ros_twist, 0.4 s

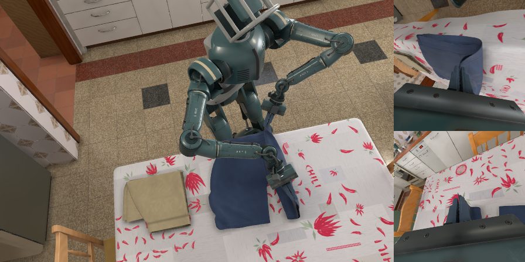R 626 -277 210, 81 -9 -58, -33 -89 -31, 3. L 281 -45 93, 18 -63 -76, 81 53 -25, 3. Base. Camera 761 -722 1404, -45 26 -85, 65 76 -11

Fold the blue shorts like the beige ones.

right_twist: {linear: {x: 0.000, y: 0.000, z: 0.000}, angular: {x: 0.00, y: 0.00, z: 0.00}}
right_gripper: {position: 0.000}
left_twist: {linear: {x: 0.000, y: 0.000, z: 0.000}, angular: {x: 0.00, y: 0.00, z: 0.00}}
left_gripper: {position: 0.006}
cmd_vel: {linear: {x: -0.097, y: -0.161}, angular: {z: 0.000}}
